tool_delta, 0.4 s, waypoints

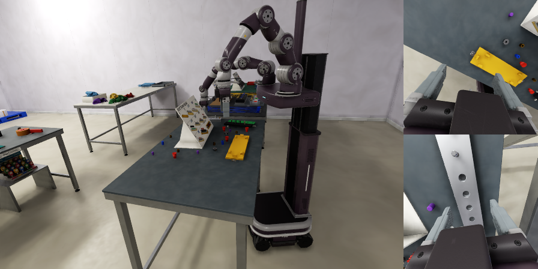R -4 504 1784, 0 100 0, 21 0 98, 75. L 95 281 1001, 0 100 0, -3 0 100, 94. Base. Camera 569, -3 36 93, 100 7 0

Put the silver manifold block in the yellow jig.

R502494548 L500500500500500500500 B500500500
